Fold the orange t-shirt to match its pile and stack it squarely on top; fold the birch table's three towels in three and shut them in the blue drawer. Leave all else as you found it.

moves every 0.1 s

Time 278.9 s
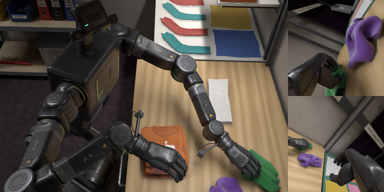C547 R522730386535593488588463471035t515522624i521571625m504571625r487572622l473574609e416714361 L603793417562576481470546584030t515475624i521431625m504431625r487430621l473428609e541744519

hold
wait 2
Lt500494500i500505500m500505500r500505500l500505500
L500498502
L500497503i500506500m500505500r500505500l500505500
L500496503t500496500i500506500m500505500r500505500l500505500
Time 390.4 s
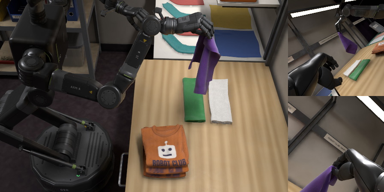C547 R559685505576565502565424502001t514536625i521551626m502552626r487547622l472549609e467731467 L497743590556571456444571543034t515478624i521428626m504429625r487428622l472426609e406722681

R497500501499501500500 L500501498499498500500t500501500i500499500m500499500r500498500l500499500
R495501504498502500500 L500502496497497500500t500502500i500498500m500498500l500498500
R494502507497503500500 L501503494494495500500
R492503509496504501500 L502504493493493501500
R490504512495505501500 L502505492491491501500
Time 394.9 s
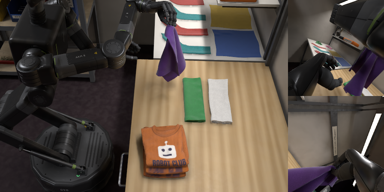C547 R529705547542543420575434504001t514536625i521551626m502552626r487547622l472549609e467717511 L489749550593534490480524405038t515480624i521426626m504427625r487426622l472424609e433790589

hold
hold
hold
hold
hold
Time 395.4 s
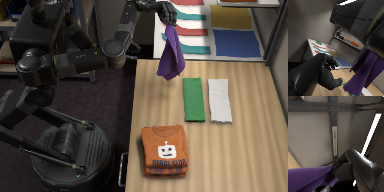C547 R529705547542543420575434504001t514536625i521551626m502552626r487547622l472549609e467717511 L489749550593534489480524405038t515480624i521426626m504427625r487426622l472424609e433790589

hold
hold
hold
hold
hold
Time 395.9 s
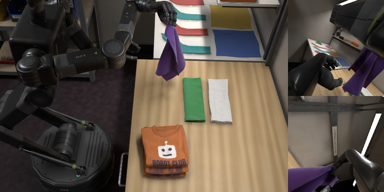C547 R529705547542543420575434504001t514536625i521551626m502552626r487547622l472549609e467717511 L489749550593534490480524405038t515480624i521426626m504427625r487426622l472424609e433790589

hold
hold
hold
hold
hold
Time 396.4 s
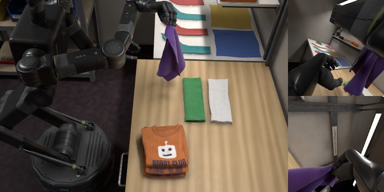C547 R529705547542543420575434504001t514536625i521551626m502552626r487547622l472549609e467717511 L489749550593534490480524405038t515480624i521426626m504427625r487426622l472424609e433790589

hold
hold
hold
hold
hold
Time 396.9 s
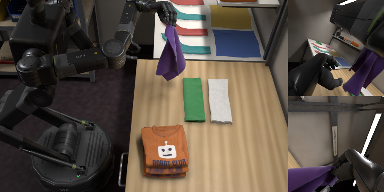C547 R529705547542543420575434504001t514536625i521551626m502552626r487547622l472549609e467717511 L489749550593534490480524405038t515480624i521426626m504427625r487426622l472424609e433790589

hold
hold
hold
hold
hold
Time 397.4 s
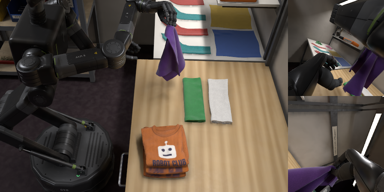C547 R529705547542543420575434504001t514536625i521551626m502552626r487547622l472549609e467717511 L489749550593534490480524405038t515480624i521426626m504427625r487426622l472424609e433790589

hold
hold
hold
hold
hold
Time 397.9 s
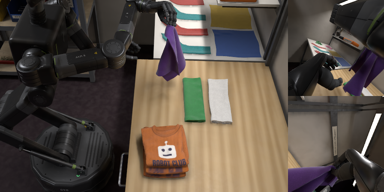C547 R529705547542543420575434504001t514536625i521551626m502552626r487547622l472549609e467717511 L489749550593534490480524405038t515480624i521426626m504427625r487426622l472424609e433790589

hold
hold
hold
hold
hold
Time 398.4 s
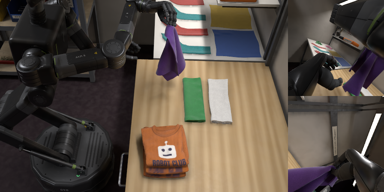C547 R529705547542543420575434504001t514536625i521551626m502552626r487547622l472549609e467717511 L489749550593534490480524405038t515480624i521426626m504427625r487426622l472424609e433790589

hold
hold
hold
hold
hold
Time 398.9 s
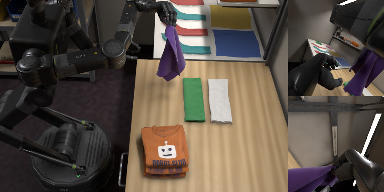C547 R529705547542543420575434504001t514536625i521551626m502552626r487547622l472549609e467717511 L489749550593534490480524405038t515480624i521426626m504427625r487426622l472424609e433790589

hold
hold
hold
hold
hold
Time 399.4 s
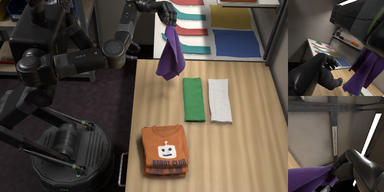C547 R529705547542543420575434504001t514536625i521551626m502552626r487547622l472549609e467717511 L489749550593534490480524405038t515480624i521426626m504427625r487426622l472424609e433790589

hold
hold
hold
hold
hold
hold
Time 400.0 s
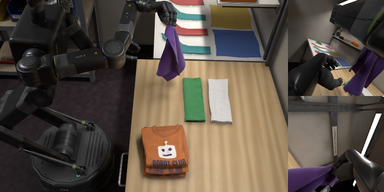C547 R529705547542543420575434504001t514536625i521551626m502552626r487547622l472549609e467717511 L489749550593534490480524405038t515480624i521426626m504427625r487426622l472424609e433790589

hold
hold
L503500501499500499500t500495500i500505500m500505500r500505500l500505500
L506501502497499498500t500494499i500503499m500502499e504499506
L511502504495499497500t501480495i500511497m500506498
L515502505494499496500t500499500i500501500m500501500e498502505
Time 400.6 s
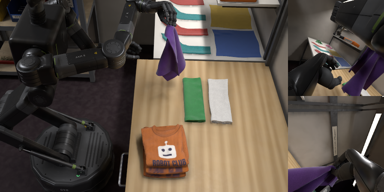C547 R529705547542543420575434504001t514536625i521551626m502552626r487547622l472549609e467717511 L491749551594532489482522404030t515475624i521430625m504430625r487431622l472429609e434790591

L518502506493498495500t501488497i500507499m500504499e495504504
L519502506492498494500t499508502i500497501m500500501
L520502505492498494500i500498501
L521502504491498494500t499509502
L522502503491498494500
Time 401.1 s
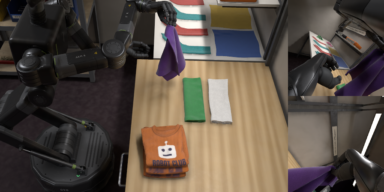C547 R529705547542543420575434504001t514536625i521551626m502552626r487547622l472549609e467717511 L502750554597521489486509401027t515474624i521432625m504432625r487431622l472429609e433791593

L522501502492499494500
L521501501494499495500e507496501
L520501500495499496500e508495500
L521500500e509494499
L521499499e509494498
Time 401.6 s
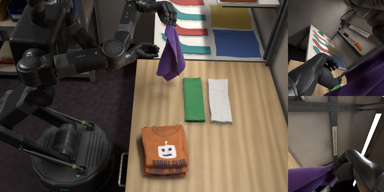C547 R529705547542543420575434504001t514536625i521551626m502552626r487547622l472549609e467717511 L513751555599512489489500401028t515475624i521432625m504432625r487431622l472429609e436789593

L520499500e509494499
L517500501
L513499502
L509500501
L505499501
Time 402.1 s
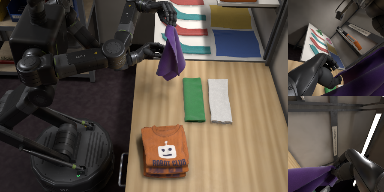C547 R529705547542543420575434504001t514536625i521551626m502552626r487547622l472549609e467717511 L522751556599512489489500401028t515475624i521432625m504432625r487431622l472429609e439787593

L501499500
hold
hold
L500499499t500496500i500505500m500505500r500505500l500505500
L502499498
L502499497t500496500i500506500m500505500r500505500l500505500
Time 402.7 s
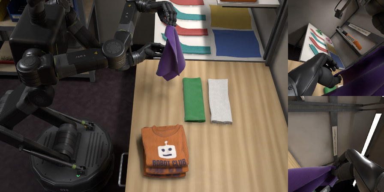C547 R529705547542543420575434504001t514536625i521551626m502552626r487547622l472549609e467717511 L524752555599512489489500401020t515472624i521436626m504436625r487436622l472434609e440787592

L501498497t500497500i500506500m500505500r500505500l500505500
L500498496t500497500i500506500m500505500r500505500e505497500
L500499496t500497500i500506500m500505500r500505500l500505500e507496502
L499499496t500496500i500506500m500505500r500505500l500504500e505496502
L499499497t500496500i500506500m500505500r500505500l500504500
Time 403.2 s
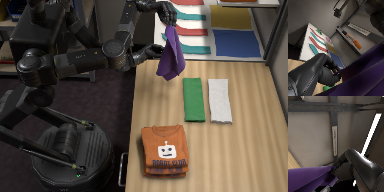C547 R529705547542543420575434504001t514536625i521551626m502552626r487547622l472549609e467717511 L524751554599512489489500401007t515467624i521445626m504444625r487443622l472440609e442785592

Lt500496500i500507499m500505500r500506500l500504500
L499499498t500496500i500507499m500505500r500506500l500504500
Lt500496500i500506499m500505500r500506500l501505500
Lt500495500m500506500r500505500l501505500
Lt500494500l500505500
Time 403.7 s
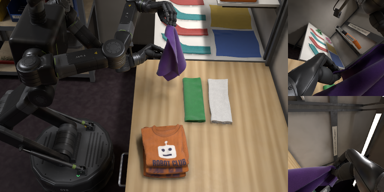C547 R529705547542543420575434504001t514536625i521551626m502552626r487547622l472549609e467717511 L524752553599512489489500401000t515465625i522451625m503451626r487452622l473448609e442785592

Lt501489497i499506498m501503498l500504500
Lt503471488i498515493m501508495l500503500
Lt506457476i496524487m502513492
Lt507453472i497527485m502515492
hold
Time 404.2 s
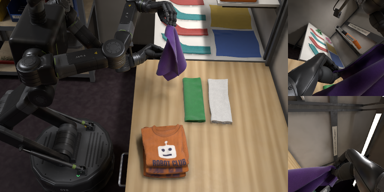C547 R529705547542543420575434504001t514536625i521551626m502552626r487547622l472549609e467717511 L524751553599512489489500401000t515462625i521450625m503453625r487453622l472451609e442785592

hold
hold
hold
hold
hold
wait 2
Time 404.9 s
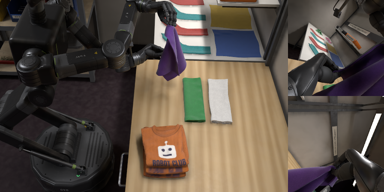C547 R529705547542543420575434504001t514536625i521551626m502552626r487547622l472549609e467717511 L524752553599512489489500401000t515461625i521450626m503453625r487453622l472451609e442785592

hold
hold
hold
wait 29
R498499497501499500500 L498498501502501501500
R497499494502498501500e502508493 L497496502504503501500
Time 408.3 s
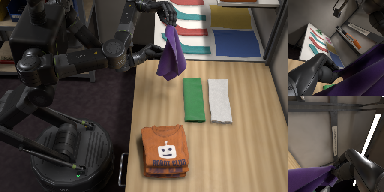C547 R529705546542543420575434504001t514536625i521551626m502552626r487547622l472549609e467717510 L524751554599513489488501401000t515461625i521450626m503453625r487453622l472451609e442785592

R496498491504497502500e503512491 L497495504507505502500
R495498489505496502500e503514487 L497494505510507503500
R494498487506495502500e503514484 L496492507512508504500
R493498486506494502500e503513482 L496491507513509504500
R493498485506494502500e503512482 L496490507513509504500
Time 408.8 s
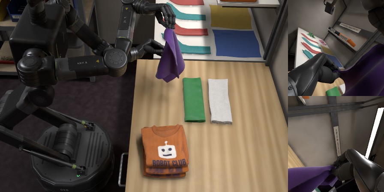C547 R527705541547551428577436504000t514536625i521551626m502552626r487547622l472549609e469724503 L523749556596521480476517404000t515461625i521450626m503453625r487453622l472451609e443785601

R493498485507495502500 L496490507513509504500
R493499486507495503500 L496489507513509504500
R493499487507494503500 L496489506514509504500
R494499486507494502500 L496489505514509504500
R494498486507494502500e501504481 L496489505513509504500e507489523
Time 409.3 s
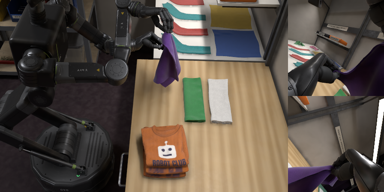C547 R524706535551561440579439505000t514536625i521551626m502552626r487547622l472549609e470728494 L521745559590534471460536416000t516461625i521450626m503453625r487453622l472451609e445782612

R493499487507495503500e500503482 L497489505513509504500e507487523
R493500487507495503500 L497488505513509504500e507486522
R493501488507494503500 L496488504513509504500e507487520
R493501487507494502500 L496487504514509504500
R493502487507494502500 L496486504514509504500
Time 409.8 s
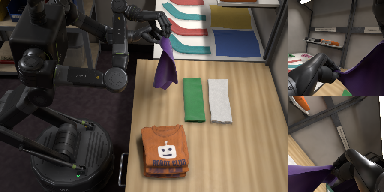C547 R521706529554570454581442506000t514536625i521551626m502552626r487547622l472549609e470732486 L519740562582547467445550433000t516460625i521450626m503454625r487453622l472451609e449775623

R493502488507494503500 L497486504513509504500
R494503488507494503500 L497486503513510504500
R494503488506494502500 L497486503513510504500
R494504488507494502500e496510484 L496485502513509504500
R493504489507494503500e496507483 L496485501514509504500
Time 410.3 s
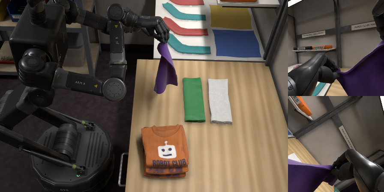C547 R519709524555577468583444508000t514536625i521551626m502552626r487547622l472549609e468738479 L518734563573560467432558456000t516460624i521450626m503454625r487453622l472451609e453767630

R493503490507494503500e496505482 L496485500514509504500
R493503491507494503500e496506483 L496485500513509505500
R493503491507494502500e496509485 L496485499513509505500
R492504490507494503500 L496484499513509504500
R492504491507494503500 L496483499513509504500
